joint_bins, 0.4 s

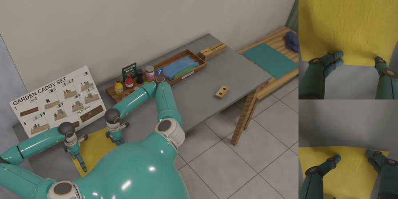R joints 90 56 -69 136 -100 91 99, 330 -106 839, 2 1 -100, -100 -1 -2, 64, tips 0 -27 145, 12 51 147, -12 58 147. L joints 94 54 -72 124 -95 88 -89, 372 92 836, -4 0 -100, -100 0 4, 77, tips 0 75 145, 12 -19 145, -12 -19 145. Torso joints 415. Base. Camera -420 228 2074, 54 -39 -74, -59 -80 0

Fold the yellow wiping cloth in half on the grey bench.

131 129 132 129 134 130 128 136 128 128 128 128 128 128 128 128 128 129 129 129 129 130 129 128 167 128 128 128 128 128 128 128 128 128 128 128 128 128
